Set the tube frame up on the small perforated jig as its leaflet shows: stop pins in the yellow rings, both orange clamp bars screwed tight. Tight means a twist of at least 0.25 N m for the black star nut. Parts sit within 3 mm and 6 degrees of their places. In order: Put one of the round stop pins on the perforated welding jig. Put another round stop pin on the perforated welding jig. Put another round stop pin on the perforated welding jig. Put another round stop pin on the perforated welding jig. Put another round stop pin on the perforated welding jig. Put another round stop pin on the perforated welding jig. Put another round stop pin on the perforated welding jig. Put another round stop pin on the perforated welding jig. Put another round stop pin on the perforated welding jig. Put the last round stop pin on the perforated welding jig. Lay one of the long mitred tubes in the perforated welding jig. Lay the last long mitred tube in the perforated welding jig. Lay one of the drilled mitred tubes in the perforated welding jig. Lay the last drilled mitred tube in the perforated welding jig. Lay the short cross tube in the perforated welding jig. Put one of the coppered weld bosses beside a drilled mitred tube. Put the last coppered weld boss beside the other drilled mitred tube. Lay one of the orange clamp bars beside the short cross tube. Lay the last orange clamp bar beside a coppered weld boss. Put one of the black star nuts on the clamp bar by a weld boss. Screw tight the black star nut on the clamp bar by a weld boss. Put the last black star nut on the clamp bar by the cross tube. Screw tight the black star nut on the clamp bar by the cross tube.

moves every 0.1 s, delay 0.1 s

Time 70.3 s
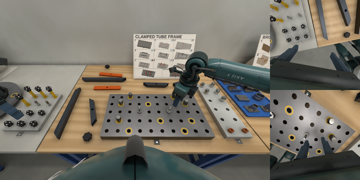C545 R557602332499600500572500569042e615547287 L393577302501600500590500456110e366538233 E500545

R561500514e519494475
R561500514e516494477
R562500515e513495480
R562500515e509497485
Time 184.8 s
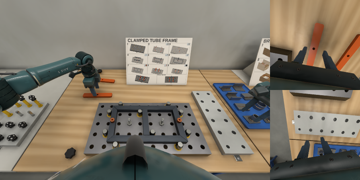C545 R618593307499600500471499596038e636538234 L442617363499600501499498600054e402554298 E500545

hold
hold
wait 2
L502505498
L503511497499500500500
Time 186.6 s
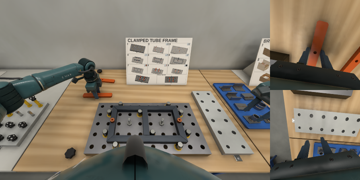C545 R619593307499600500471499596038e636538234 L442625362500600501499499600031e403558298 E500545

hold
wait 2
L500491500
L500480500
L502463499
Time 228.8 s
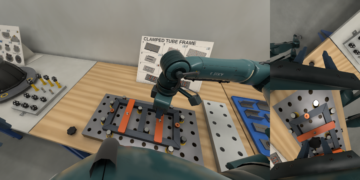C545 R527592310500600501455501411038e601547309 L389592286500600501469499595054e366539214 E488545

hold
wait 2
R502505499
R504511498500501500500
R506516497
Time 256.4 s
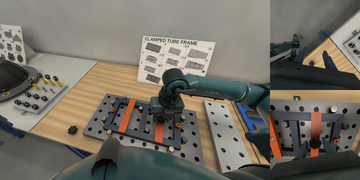C545 R529605309500600500600500510047e603562303 L389592287500600501469499595054e366539215 E489545

R500500500501445500500
R501500500501444500500
R501500500500444500500
R500500500500445500500
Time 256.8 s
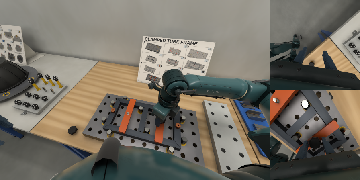C545 R529605309500600501561499580047e603560303 L389592287500600501469499595054e366539215 E489545

R499500500500445500500
R500500500500445499500
R500500500500445499500
R500500500500444500500
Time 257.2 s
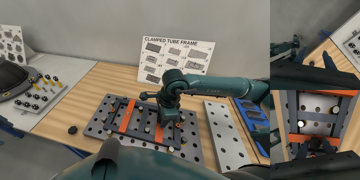C545 R529605309501600501484499599047e603558304 L389592287500600501469499595054e366539215 E489545

R500500500500444500500
R500500500500445500500e500491502
R500500500499445500500
R500500500500445500500
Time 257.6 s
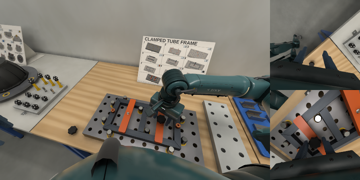C545 R529605309500600501417500556047e604556304 L389592287500600501469499595054e366539215 E489545

R500500500500445500500
R500499500500444500500
R500500500500445500500
R500500500500447499500
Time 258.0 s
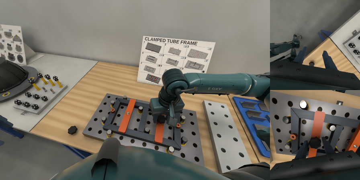C545 R529605309500600501403500478047e604554305 L389592287500600501469499595054e366539215 E489545

R500500500500456499500
R500500500500467500460
R500500500500483500460
R500500500500495500460
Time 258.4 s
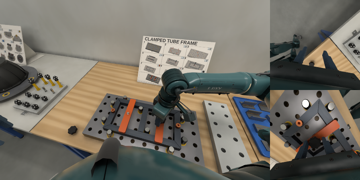C545 R529605309501600501436501423043e604553305 L389592287500600501469499595054e366539215 E489545

R501500500500499500490
R501500500500502500490
R501500500500512500490
R500500500500524500500
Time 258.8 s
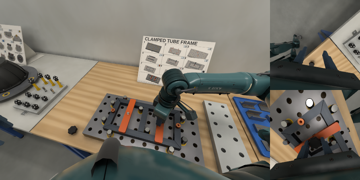C545 R529605309500600500439501420039e604553305 L389592287500600501469499595054e366539215 E489545

R500500500500538500500
R500500500500549500500
R500500500500554500500e499501500
R500500500500555500500
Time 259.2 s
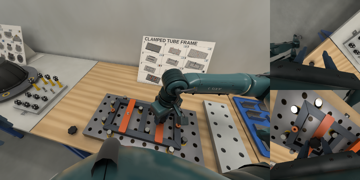C545 R529605309500600500413501451039e604554305 L389592287500600501469499595054e366539215 E489545

R500500500500555500500
R500500500500555500500
R500500500500555500500
R500500500500555500500
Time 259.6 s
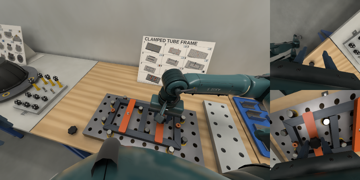C545 R529605309501600500408500539039e604555305 L389592287500600501469499595054e366539215 E489545

R500500500500555500500
R500500500500555500500e501503499
R500500500500555500500
R500500500500555500500
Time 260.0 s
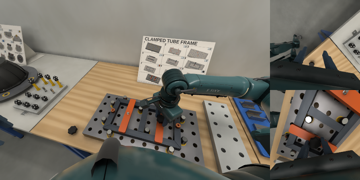C545 R529605309501600500465500594039e603558304 L389592287500600501469499595054e366539215 E489545

R500500500500554500500
R500500500500555500500
R500500501500556500500e500503499
R500500501500555500500
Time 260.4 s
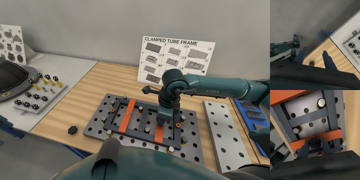C545 R529605309501600500544500590039e603560303 L389592287500600501469499595054e366539215 E489545

R500500501500555500500
R500500501500555500500
R500500501500555500500
R500500501500554500500
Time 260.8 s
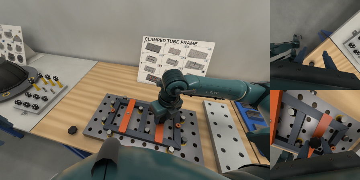C545 R529605309500600500595500530039e603562303 L389592287500600501469499595054e366539215 E489545

R500500501500555500500e500503499
R500500501500554500500
R500500501500546500500
R500500501500534500500
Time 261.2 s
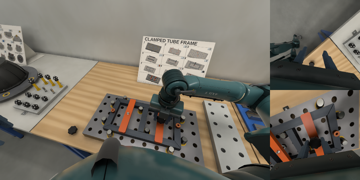C545 R529606309500600500589500454039e603564302 L389592287500600501469499595054e366539215 E489545

R500500501500520500500
hold
hold
R499500500500502500512
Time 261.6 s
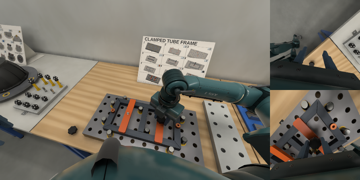C545 R529606309501600500572500430038e602565302 L389592287500600501469499595054e366539215 E489545

hold
hold
hold
hold
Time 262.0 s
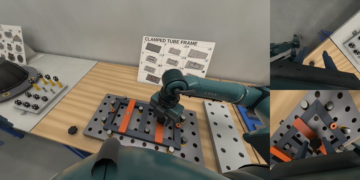C545 R529606309501600500571500429050e602565302 L389592287500600501469499595054e366539215 E489545

hold
R501491500 L507504503500501500506
R504483501500501500500e504484504 L516509507500502500500
R518480505500505500500e517474495 L529515513500506500500
R534482511500511500500e531474480 L538520517500509500500
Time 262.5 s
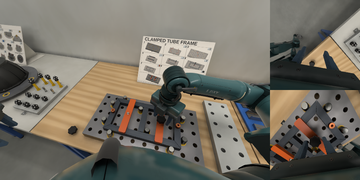C545 R530602309500600500570500429050e603562303 L392594288500600501471499596060e366540217 E489545

R547487515500517500500 L546524520500511500500
R554492517500523500500 L549526521500513500500
R557494518500526500500 L547526521500513500500
R557495518500527501500 L543523519500511500500
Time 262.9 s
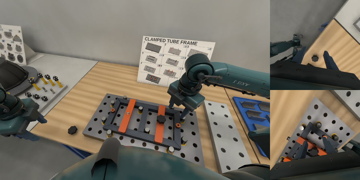C545 R545596314500600500555500417050e618552290 L408602295500600501484499599060e367547234 E489545

R552495517500525501500 L536519516500508500500
R546495515500521500500 L528516512500505500500
R538496513500515499500 L516514507500503500500
R531497510500510499500 L507512503
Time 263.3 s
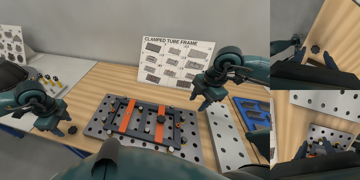C545 R571593322499600501517501401050e628543273 L426612303500600500499500600060e372555251 E489545

R522498507500507500500 L502507501
R515498505500504500500
R508499503
hold
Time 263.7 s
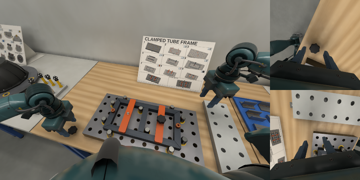C545 R581592325499600501506501400050e630540268 L428616304500600500500500600060e374556252 E489545

hold
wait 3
R499500500
hold
R499500500
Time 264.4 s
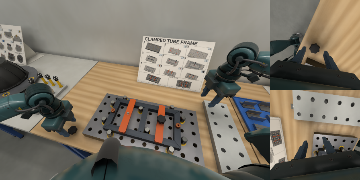C545 R582592325499600501506501400050e630540268 L428615304500600500500500600060e374556252 E489545

hold
hold
L500506499
L499511499
L499513499e500501499
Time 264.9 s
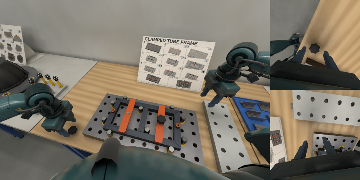C545 R581592325499600501506501400050e630540268 L428616304500600500500500600060e374557252 E489545

L500513500
L500511500
L501508500
L500504500
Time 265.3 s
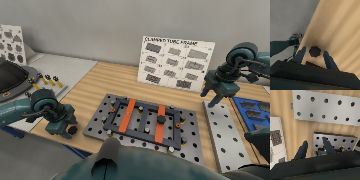C545 R581593325499600501506501400050e630540268 L428622304500600500500500600060e374558252 E489545

hold
hold
L500500500500500500460
L500500500500500500460
L500500500500500500460
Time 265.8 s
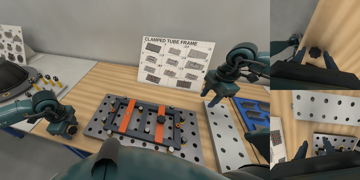C545 R581592325499600501506501400050e630540268 L428623304500600500500500600060e374558252 E489545

L500500500500500500460
L500500500500500500460
L500500500500500500490
L500500500500500500490
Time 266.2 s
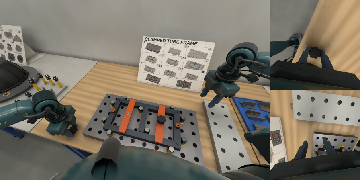C545 R581592325499600501506501400050e630540268 L428623304500600500500500600038e374558252 E489545

L500500500500500500490
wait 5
L500491500
L500479500
L502464501
L506453502
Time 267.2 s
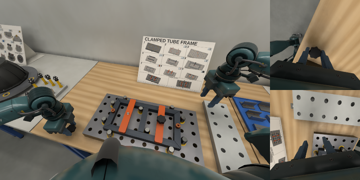C545 R581592325499600501506501400050e630540268 L428617304500600500500500600038e374557252 E489545

L517449504500503500500
L530453506500505500500e512486530
L545469509500507500500e523492543
L556487512499508500500e533499550
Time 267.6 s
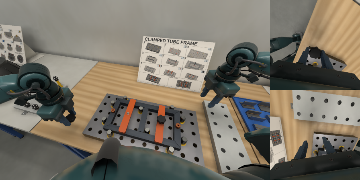C545 R581592325500600501506501400050e630540268 L437597306499600501505499600038e376551259 E489545

L561497513499509500500
L561499513500510500500
L561500513501510500500
L561500513501509499500
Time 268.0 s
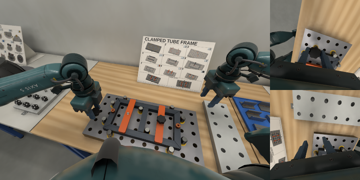C545 R581592325500600501506501400050e630540268 L463595311499600500519501598038e392551280 E489545

L557501512501508499500
L551503511501507500500
L542507509501505500500
L531511507
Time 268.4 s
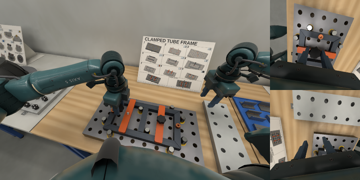C545 R581592325500600501506501400050e630540268 L487596316499600501530500595038e414552294 E489545

L516514504500501499500
L506514501
L501508500
hold
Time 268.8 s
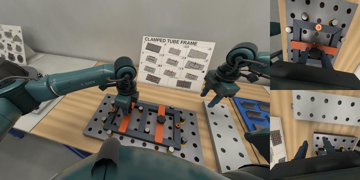C545 R581592325499600501506501400050e630540268 L493601317499600500531500595038e421554296 E489545

hold
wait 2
L499502500
L499504500
L500505499499500499500
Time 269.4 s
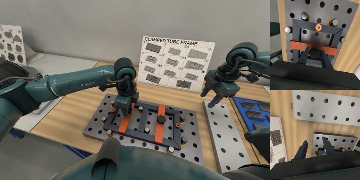C545 R581592325499600501506501400050e630540268 L493602317499600501531500595038e421555296 E489545

L500504500
L500504500500500500500
hold
L500503500
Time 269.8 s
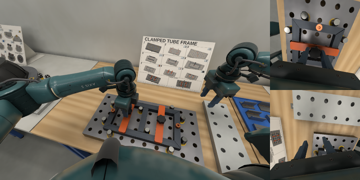C545 R581592325499600501506501400050e630540268 L493603317500600500531500595038e421556296 E489545

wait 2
L500503501500512500500
L500503501500525500500
L500503501500540500500
L500503501500550500500
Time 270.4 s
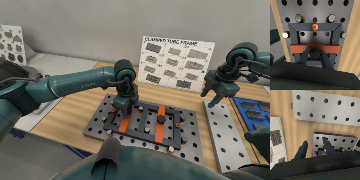C545 R581592325499600501506501400050e630540268 L493603317500600500553500585038e421555296 E489545

L500503500500556500500
L500503500500557500500
L500503500500557500500
L500503500500557500500
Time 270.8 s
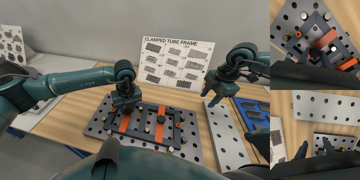C545 R581592325499600501506501400050e630540268 L493603317500600500598500521038e421552296 E489545

L500503500500557500500
L500503500500557500500
L500503500500557501500
L500503500500557501500
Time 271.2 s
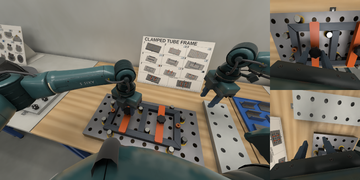C545 R581592325499600501506501400050e630540268 L493603317500600500581500442038e420550297 E489545

L500503500500557501500
L500503500500557501500
L499503500500557501500
L499503500500557501500
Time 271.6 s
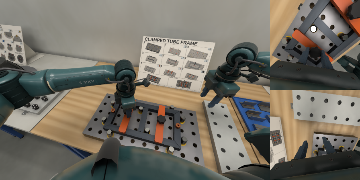C545 R581592325499600501506501400050e630540268 L493603317500600500512500401038e420548297 E489545

L499503500500557501500
L499503500500558501500
L499503500500557501500
L499503500500557501500
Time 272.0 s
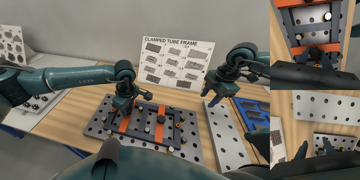C545 R581592325499600501506501400050e630540268 L493603317500600500443500418038e420546297 E489545

L499503500500557501500
L499503500500557501500
L499503501500557501500
L499503501500557501500
